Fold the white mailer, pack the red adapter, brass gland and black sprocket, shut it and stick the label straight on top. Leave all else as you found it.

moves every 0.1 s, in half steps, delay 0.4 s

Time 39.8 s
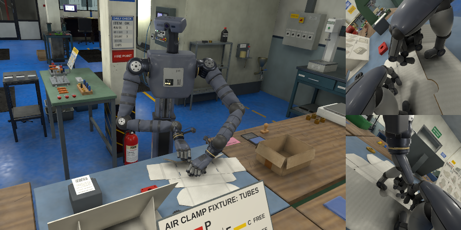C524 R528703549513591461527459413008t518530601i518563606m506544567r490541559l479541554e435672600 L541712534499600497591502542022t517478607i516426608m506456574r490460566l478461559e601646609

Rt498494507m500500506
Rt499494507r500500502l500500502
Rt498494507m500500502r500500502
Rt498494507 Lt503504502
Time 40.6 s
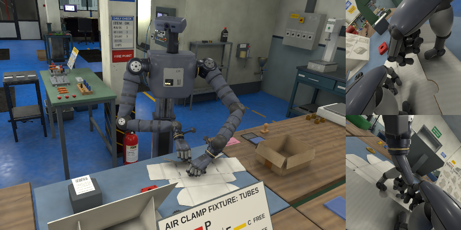C524 R528703549513591461527459413011t518529603i517566607m506543574r490541565l478540559e435672600 L541712534499600497591502542023t517479606i516426608m506456574r490460566l478461559e601646609

hold
hold
hold
Lt502505502
hold
hold
Lt502505502
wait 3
Li499491505
Lt503505501
hold
hold
Lt504505501
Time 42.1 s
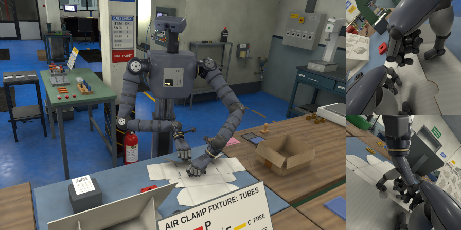C524 R528702549513591461527459413011t517529604i517566607m506543574r490540566l479539559e435672600 L540712534499600497591502542023t517480606i516426608m506456574r490460566l478461559e601646609

Rt499493508
hold
Lt504506501
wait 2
Lt501505501i499496503
Lt499500500i500502500m500500499r500500499
Lt500496499i501506498m500500497r500500497l501500497
Lt500494499i501508498
Lm500500497r500500497
Lt503496501i500501501m500500497r500500497l501499498
Lt503498501i500499502m500500497l501499498
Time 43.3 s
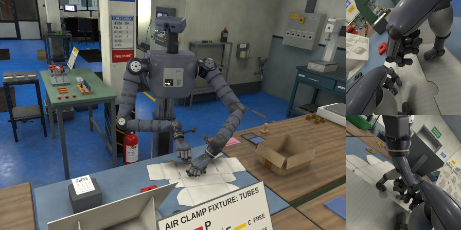C524 R528702549513591461527459413011t518529604i517566607m506543574r490540566l479539559e435672600 L540712535500600498591501542023t515480605i517428606m506456573r490460565l479461559e601646608

Lt503499501i500497502m500500497r500500497l500500498
Lt502501503i499496503m500500497r500499498l500500498
Lt502503503
Li499496503m500500501r500499501l500500501
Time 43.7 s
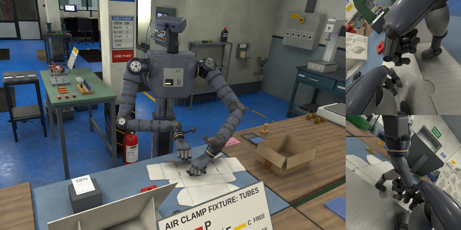C524 R528702549513591461527459413011t517529604i517566607m506543574r490540566l479539559e435672600 L541713535501600498591500542016t514476604i518433604m506456569r490460561l479460555e601646609

Li499495503l500500502
Lm500500503r500500503l500500503
Lt502504503m500500503
Lm500500503r500500502l500500502
Lr500500502
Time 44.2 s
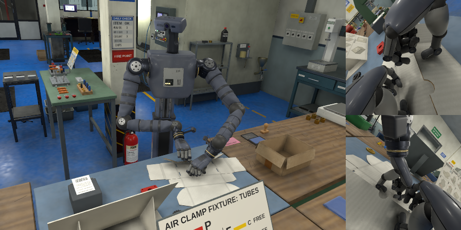C524 R528702549513591461527459413011t517529604i517566607m506543574r490540566l479539559e435672600 L541713535500600498591501541016t515475603i518433604m506456567r490459560l479460554e601646609

Lm500500502
Rt499493507 Ll501501501
hold
hold
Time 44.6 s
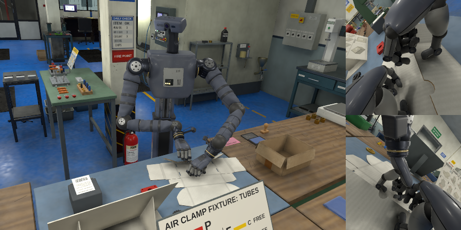C524 R528702549513591461527459413011t517529604i517566607m506543574r490540566l479539559e435672600 L541713535500600498591500541017t514476604i518432604m506456571r491459563l478460557e601646609

Lr499500501
hold
Rt498493507
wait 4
R492526483t499491507i500501500
R489500498t498491507
R483470516503504503500t498488507i500504500
R478450531t498490504
R470442541500502500500t499491502i499505500e480500510
